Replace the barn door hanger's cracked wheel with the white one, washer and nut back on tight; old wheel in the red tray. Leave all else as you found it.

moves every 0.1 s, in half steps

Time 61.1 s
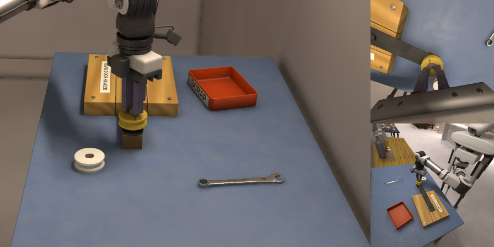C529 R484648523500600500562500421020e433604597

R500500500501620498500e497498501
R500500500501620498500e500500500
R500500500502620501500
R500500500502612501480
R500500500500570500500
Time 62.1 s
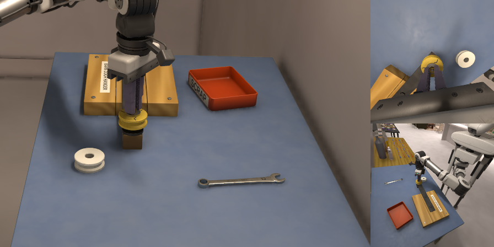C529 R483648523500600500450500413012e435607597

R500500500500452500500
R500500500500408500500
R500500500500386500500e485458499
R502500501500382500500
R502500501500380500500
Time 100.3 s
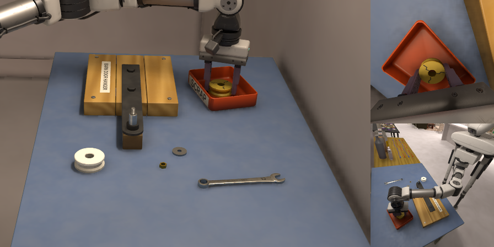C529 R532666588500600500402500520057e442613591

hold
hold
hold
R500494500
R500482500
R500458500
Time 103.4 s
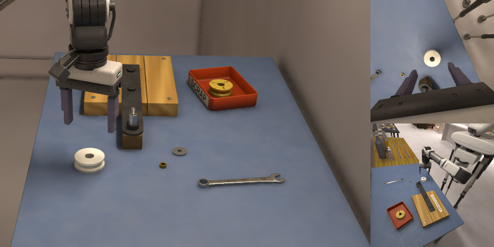C529 R464649503500600500403500525076e436589588

R495572492e519532500
R498552499500502500500
R500530500
hold
hold
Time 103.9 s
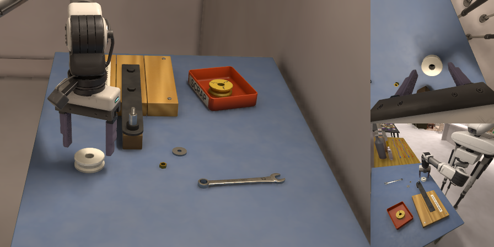C529 R464658502500600500403500526076e439594588

hold
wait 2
R501510503
R501518503
R501526503
R502530501
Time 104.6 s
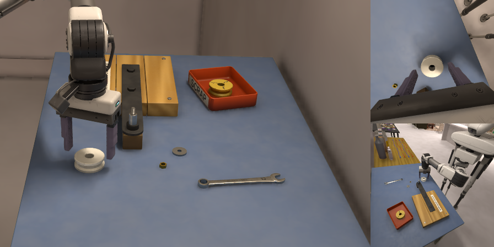C529 R464661503500600500403500526076e439595589

R502530501
R500526500
R500518500
R500514500
hold
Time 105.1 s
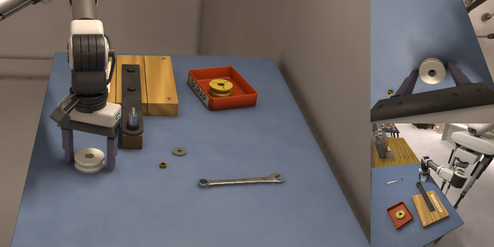C529 R464668503500600500403500526076e440597589

hold
R500502500500500500460
R500502500500500500460
R500502500500500500460
R500502500500500500460
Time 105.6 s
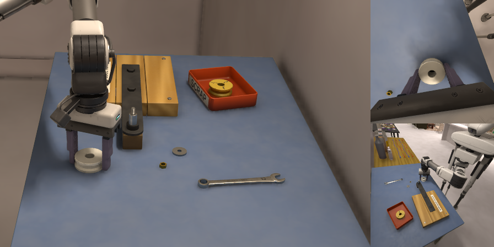C529 R464668503500600500403499526057e440597589

R500502500500500500460
R500502500500500500490
R500502500500500500490
R500502500500500500490
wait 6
R500492500
R500476500
R500450500
R500430500
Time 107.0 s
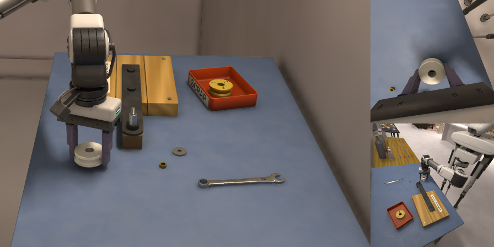C529 R464663503500600500403500526056e439595589

R505416504e485472501
R510414512e481476506
R527428531
R546448550
R559470566
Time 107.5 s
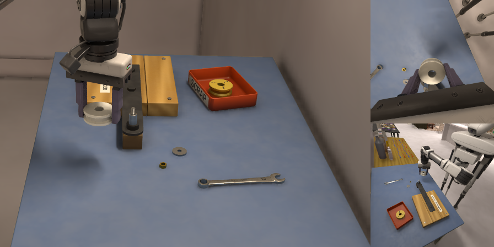C529 R470643509500600500403499526056e433589591

R563486572
R556498563
R544506550501500498500e493520514
R527516531
R512520513
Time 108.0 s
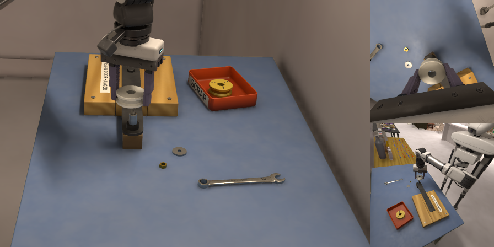C529 R483643523500600500403500526056e430594596

R504514501
hold
R500500500
hold
R500500500
R500508500
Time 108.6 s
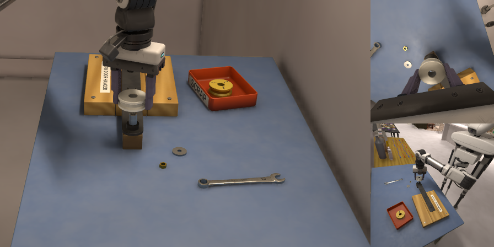C529 R483645524500600500403500526056e430595596

R500516500
R500520500
R500518500
R500516500
R500516500
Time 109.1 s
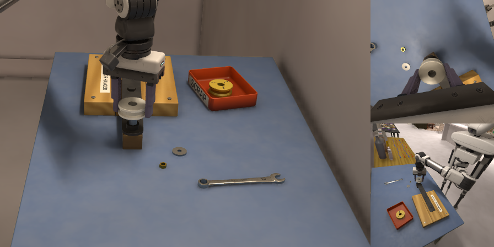C529 R483650524500600500403500526056e430596596

R500520500
R500524500
R500522500
R500518500
R500510500
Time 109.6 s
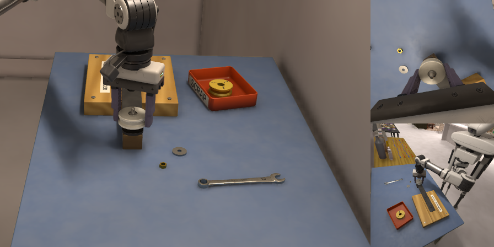C529 R483655524500600500403500526056e431599597

hold
hold
R500502500500500500510
hold
hold
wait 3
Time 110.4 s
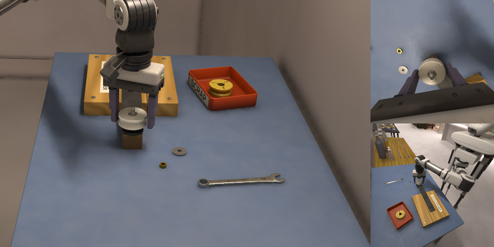C529 R483655524500600500403500526066e431599597

R500494500
R500482500
R500466500
R500450500
R500444500
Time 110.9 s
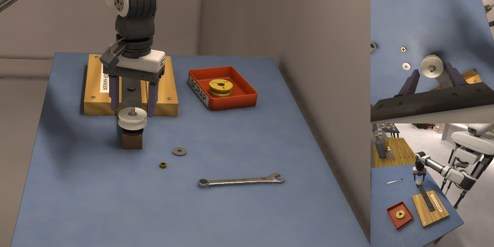C529 R483647524500600500403500526066e430596596

R505446498
R521462495500500500476e514490486
R544484490
R569504486
R585516484
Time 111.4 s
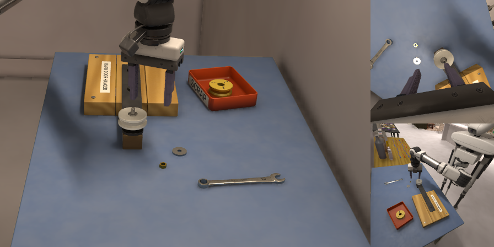C529 R494642522499600500403499526052e435593591

R583534483
R569558485
R548576490
R527580497
R509568499
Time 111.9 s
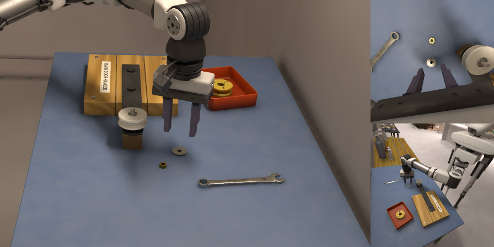C529 R508658519499600500403499526042e446600584

R502548501
R500526500
R500510500
hold
hold
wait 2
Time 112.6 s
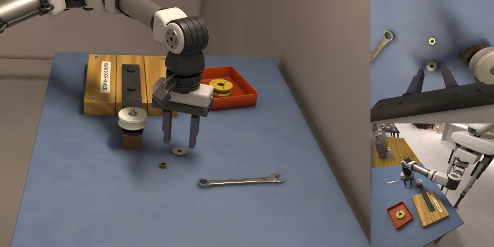C529 R508663519500600500403500526042e446604585

R500508500
R501516498
R501520498e504518501
R501518498
R500516500
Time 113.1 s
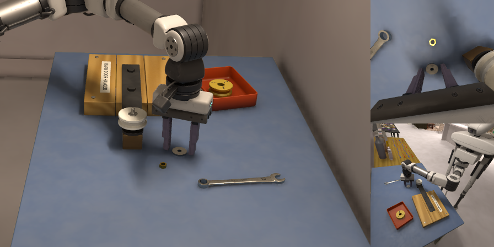C529 R508667518500600500403500526042e447606585

R502512501
R500508500
R500504500
R500504500500500500460
R500504500500498500460
R500504500500500500460
hold
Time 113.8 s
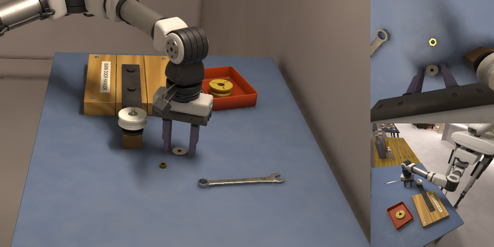C529 R508668519500600500403500526042e447607585

hold
R502504501500498500468
hold
hold
R500504500
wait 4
R500494500
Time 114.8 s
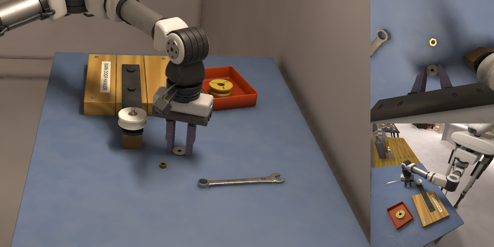C529 R508668518500600500403500525028e447607585

R500480500
R500454500
R498432499
R496416501
R487412502
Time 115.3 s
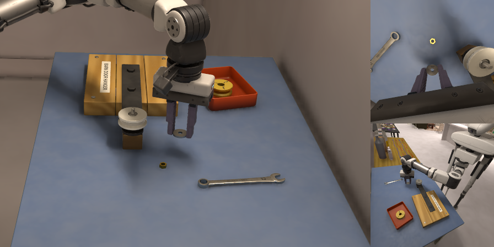C529 R508657518500600500403500525028e446600584

R466426507
R445444512
R424466517500502500500
R415484518
R422498516e453502541
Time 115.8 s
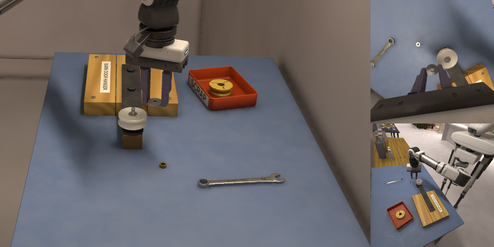C529 R492642522501600500403500526028e435592591

R440508512
R463516508
R484520503
R496514501
hold
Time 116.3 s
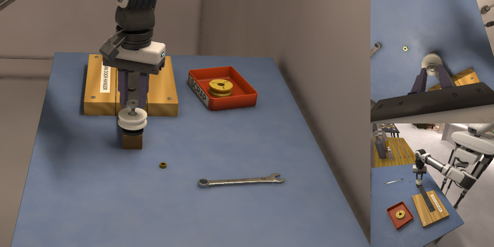C529 R483645524500600500403500526028e430594596

hold
hold
R500504500
R500508500
R500510500
R500510500
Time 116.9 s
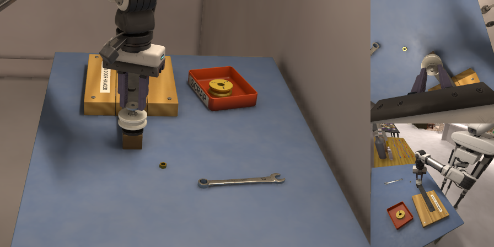C529 R483646524500600500403500526028e430595596

hold
hold
hold
R499506502
R499510502
